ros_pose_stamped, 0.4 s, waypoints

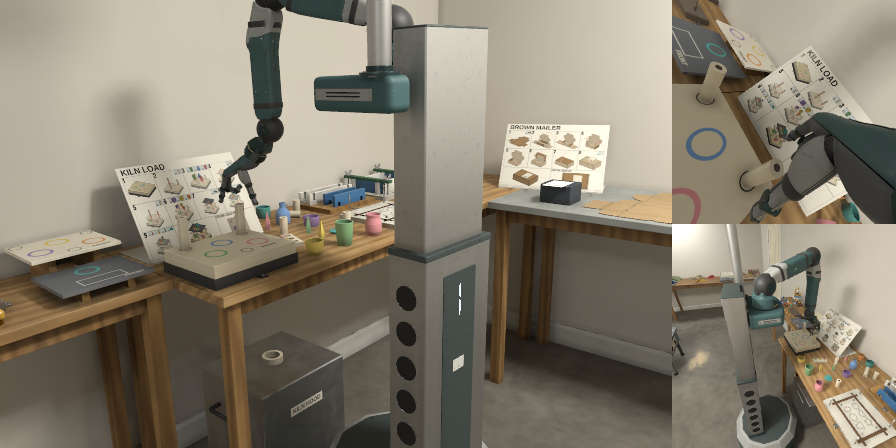R 487 191 966, 2 -2 -100, 91 42 1, 68, tips 15 -10 124, 16 104 124, 6 43 80. Base. Camera -928 1136 1326, 70 -66 -25, -69 -72 -3
pose: {position: {x: 0.4866, y: 0.1913, z: 0.9660}, orientation: {x: 0.538, y: 0.843, z: -0.005, w: 0.016}}
gripper: {position: 0.0683}
thumb: {thumb_x: 0.0147, thumb_y: -0.0097, thumb_z: 0.1238}
index: {index_x: 0.0159, index_y: 0.1038, index_z: 0.1244}
middle: {middle_x: 0.0058, middle_y: 0.0434, middle_z: 0.0796}
base: {forward: 0.0000, left: 0.0000, turn_left: 0.000}

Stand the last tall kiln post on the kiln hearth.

pose: {position: {x: 0.4911, y: 0.1848, z: 0.9699}, orientation: {x: 0.549, y: 0.836, z: -0.002, w: 0.012}}
gripper: {position: 0.0692}
thumb: {thumb_x: 0.0146, thumb_y: -0.0095, thumb_z: 0.1242}
index: {index_x: 0.0148, index_y: 0.1035, index_z: 0.1247}
middle: {middle_x: 0.0058, middle_y: 0.0435, middle_z: 0.0746}
